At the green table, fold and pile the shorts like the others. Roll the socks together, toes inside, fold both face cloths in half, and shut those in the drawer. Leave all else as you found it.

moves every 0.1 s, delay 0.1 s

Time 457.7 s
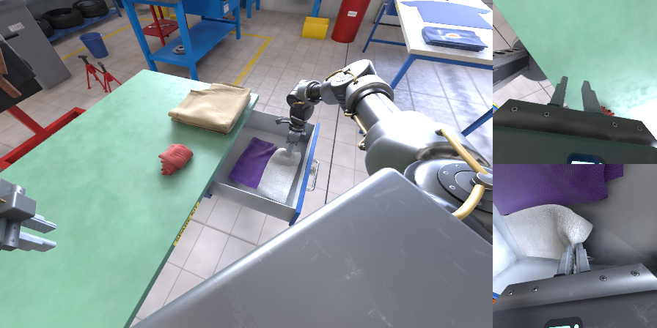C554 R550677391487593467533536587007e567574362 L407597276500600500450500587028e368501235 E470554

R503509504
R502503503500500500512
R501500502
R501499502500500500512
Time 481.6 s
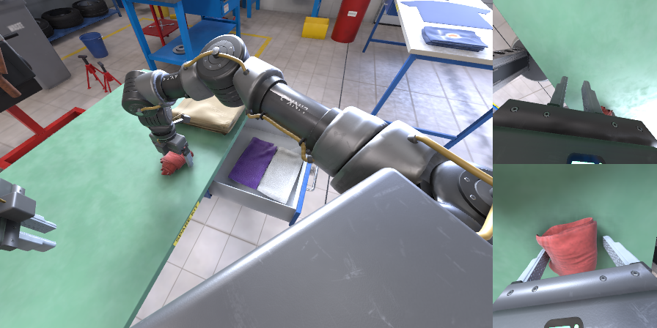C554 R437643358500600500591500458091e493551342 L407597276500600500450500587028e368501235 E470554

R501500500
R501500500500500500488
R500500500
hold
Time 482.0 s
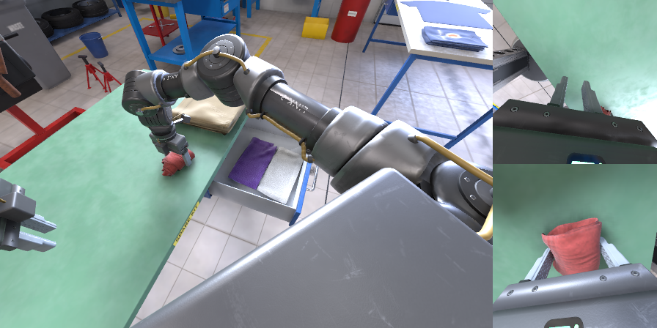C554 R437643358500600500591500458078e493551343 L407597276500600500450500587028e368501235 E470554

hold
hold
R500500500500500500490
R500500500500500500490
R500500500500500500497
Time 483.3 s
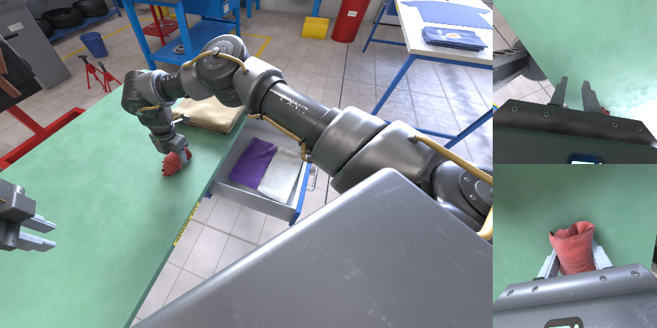C554 R437643359500600500591500458053e492551342 L407597276500600500450500587028e368501235 E470554

hold
R500500500500500500490
R499500500500500500490
R499500500500500500497
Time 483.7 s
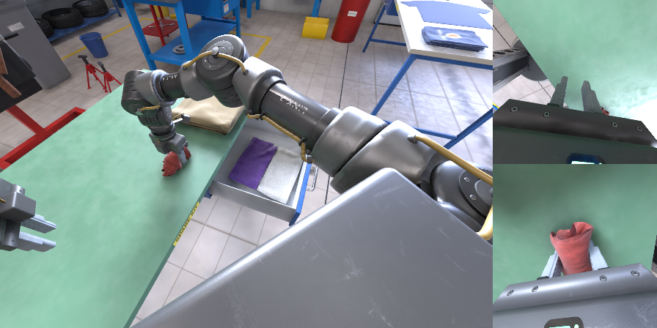C554 R437643359500600500591500458043e492551342 L407597276500600500450500587028e368501235 E470554

hold
hold
hold
R500500500500500500490
R500500500500500500490
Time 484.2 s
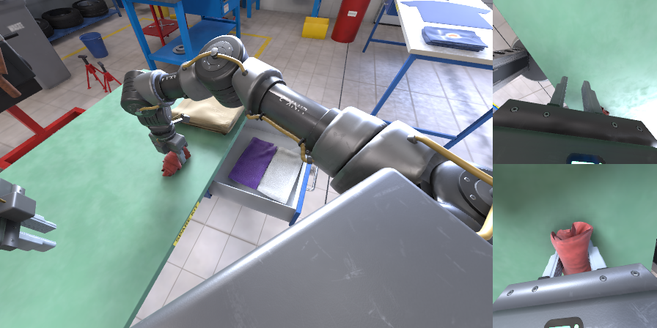C554 R437643358500600500591500458031e492551342 L407597276500600500450500587028e368501235 E470554

R500500500500500500494
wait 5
R500501500500500500497
hold
hold
R500500500
hold
hold
hold
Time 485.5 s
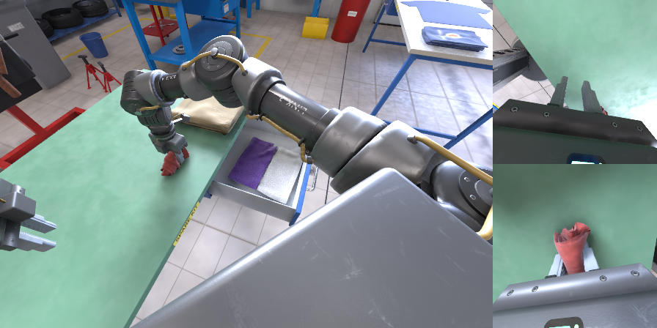C554 R437643359500600500591500458025e492551342 L407597276500600500450500587028e368501235 E470554

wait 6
R501495500
R501490500
R501487500500500500497
R502487499
R506484500500498500500
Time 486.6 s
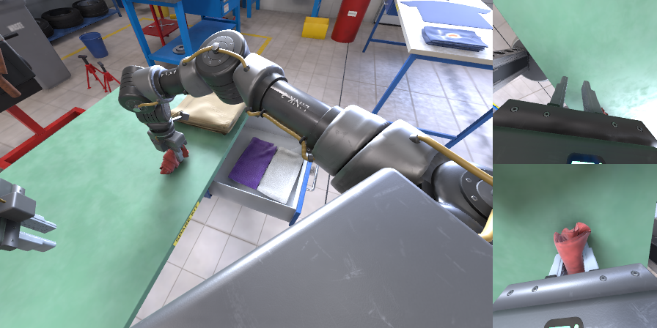C554 R437639358500600500591500458025e493549342 L407597276500600500450500587028e368501235 E470554

R509481500500496500500
R511479500500495500500
R511479499500495500500
R511480499500495500500
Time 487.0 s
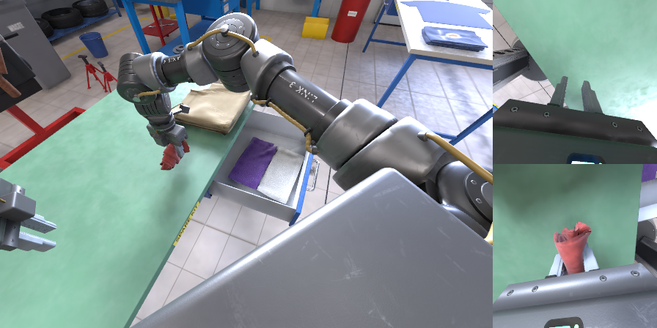C554 R441631358500600500593500463024e498542346 L407597276500600500450500587028e368501235 E470554

R510481499500496500500
R506488499499497500500
hold
hold
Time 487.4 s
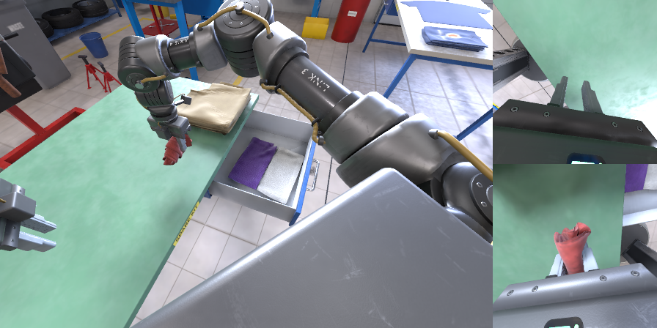C554 R444625358500600500595500468024e502538348 L407596276500600500450500587028e368501235 E470554

R500500500
hold
hold
hold
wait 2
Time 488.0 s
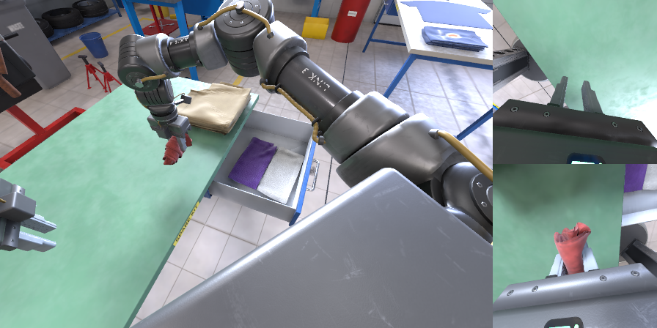C554 R444625358500600500595500468024e502538348 L407597276500600500450500587028e368501235 E470554

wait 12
R519498499500494500500
R538495498500488500500e535487519
R548493498500485500497
R549493497500485500500
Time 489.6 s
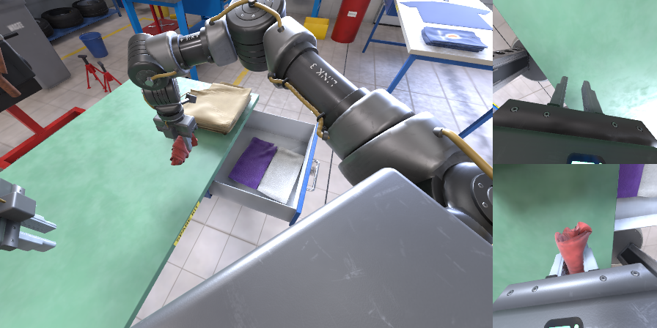C554 R454624357500600500597500478024e514534354 L407597276500600500450500587028e369501235 E470554

R547494497500486500500
R546494499500485500500
R546498506500484499500
R548503515500482499500
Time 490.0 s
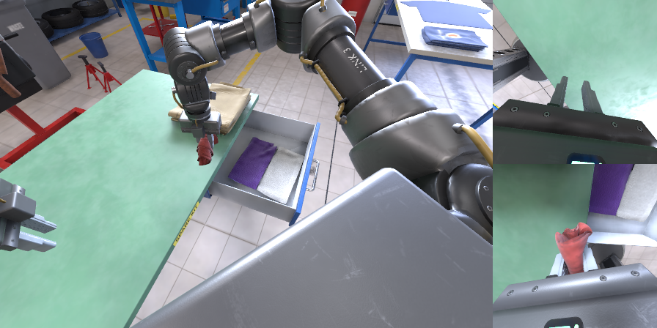C554 R473621357499600501600501499023e532530360 L407597276500600500450500587028e368501235 E470554

R548506520500482499500
R548506521501482499500e541497505
R546505521501482499500e539495502
R546505521501481498500e539497501
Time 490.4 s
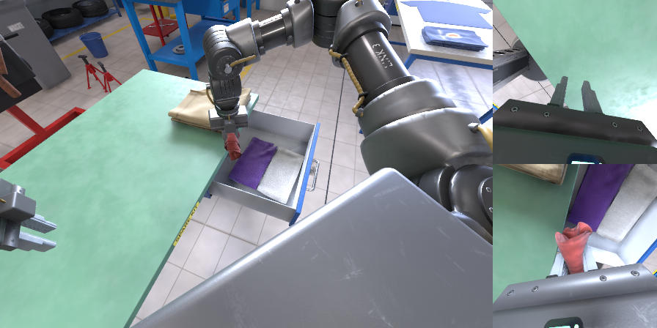C554 R492624365500600502597499524023e550530362 L407597276500600500450500587028e368501235 E470554

R546506520501481499500
R546506521501482499500
R542510523502483498500
R535514526503484497500
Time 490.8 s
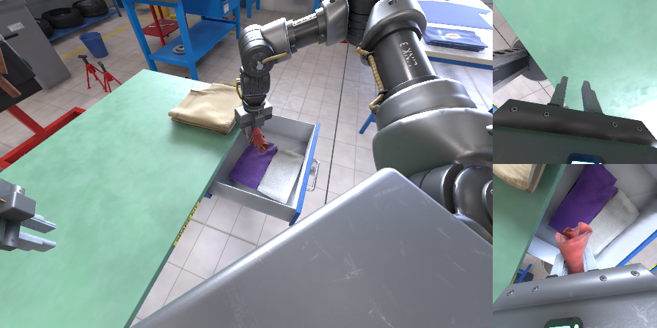C554 R511626374501600503588498548023e566531362 L407596276500600500450500587028e368501235 E470554

R531517526503484497497
R530516527503484497500
R531516527503484497500e520514499
R532516527503484497500e519516499
